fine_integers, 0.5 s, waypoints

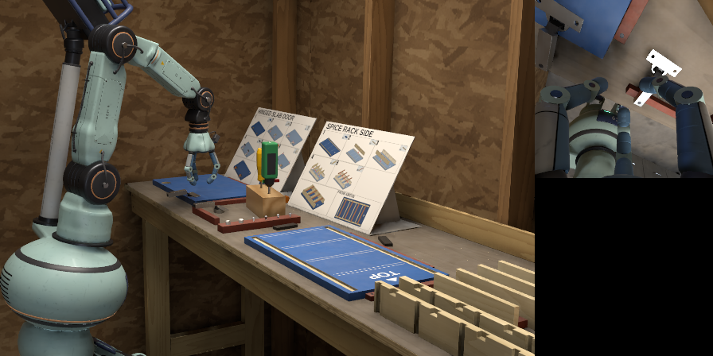R 326 108 99, 1 3 -100, 1 -100 -3, 44, tips 0 -30 147, 26 15 147, -26 15 146. Base. Camera -548 -1992 548, 46 87 -19, 88 -47 0
32574,10791,9902,-31143,-183,-204,4362,0,-3017,14653,2556,1469,14673,-2584,1479,14643,0,0,0

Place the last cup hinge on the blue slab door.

33048,4878,7503,-31420,-190,-132,4358,0,-3004,14701,2618,1505,14629,-2576,1452,14580,8,-2,0
